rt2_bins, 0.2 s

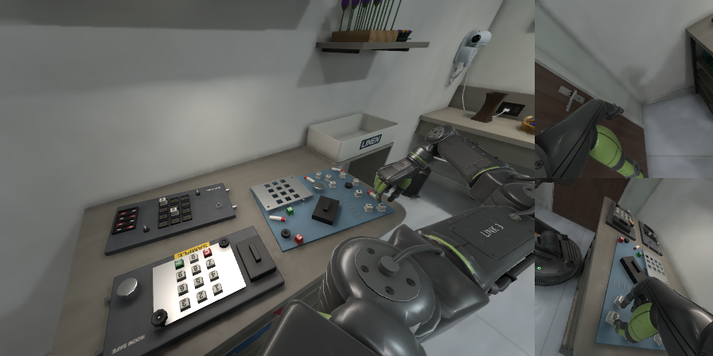R 38 -682 56, 1 0 -100, 76 65 1, 11, tips 14 28 124, 15 66 126, 6 44 74, -10 40 66, -21 39 59. L 383 443 227, 0 0 -100, -100 0 0, 96, tips 15 12 123, 21 -106 124, 4 -106 125, -13 -107 122, -28 -104 102. Base. Head -54 35. Camera 69 -72 476, 48 -66 -58, -81 -58 0

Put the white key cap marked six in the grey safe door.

0 127 128 123 129 128 129 226 128 128 128 128 128 128 128 128 128 128 128 128 128 128 128 128 128 128 128 128 128 0 128 128 128 128 128 128 128 128 128 128 128 128 128 128 128 128 128 128 128 128
